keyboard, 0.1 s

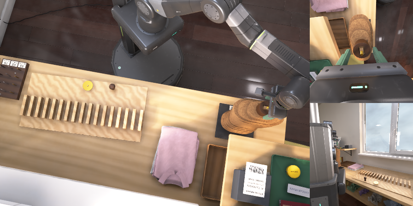R 439 1044 212, 0 100 0, 20 0 98, 70. Base. Camera 1478, 1 98 21, 100 -1 0

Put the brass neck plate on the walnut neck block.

> a19 r5 w2 z3
